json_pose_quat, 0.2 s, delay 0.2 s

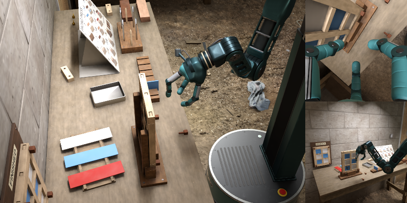R 502 249 1055, 44 4 -90, -89 -6 -45, 52, tips 0 -34 152, 30 17 152, -29 17 153. Base. Camera 662 1165 1926, -6 -72 -70, -100 9 -2
{"arm": {"position": [0.502, 0.249, 1.055], "rotation": [0.170, -0.713, 0.662, -0.154], "gripper": 0.052, "thumb": [0.000, -0.034, 0.152], "index": [0.030, 0.017, 0.152], "middle": [-0.029, 0.017, 0.153]}, "base": [0.000, 0.000, 0.000]}

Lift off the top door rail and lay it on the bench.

{"arm": {"position": [0.552, 0.274, 1.138], "rotation": [0.105, -0.725, 0.674, -0.095]}}
